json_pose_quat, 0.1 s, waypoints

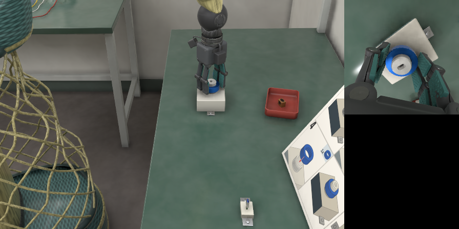R 675 -314 70, 0 0 -100, 97 25 0, 53. Base. Camera 220 -1298 764, 25 76 -60, 94 -34 -4
{"arm": {"position": [0.675, -0.314, 0.070], "rotation": [0.000, -0.613, -0.790, 0.001], "gripper": 0.053}, "base": [0.000, 0.000, 0.000]}

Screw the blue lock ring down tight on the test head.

{"arm": {"position": [0.675, -0.314, 0.071], "rotation": [0.001, -0.609, -0.793, 0.002], "gripper": 0.044}, "base": [0.000, 0.000, 0.001]}
